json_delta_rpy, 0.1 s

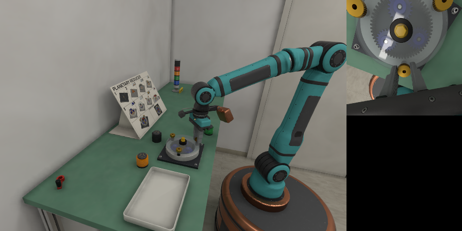R 441 227 70, 0 -1 -100, 70 -71 1, 24. Camera 281 969 537, 32 -85 -42, -93 -37 4

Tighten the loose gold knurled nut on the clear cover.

{"arm": {"grip": 0.00}}
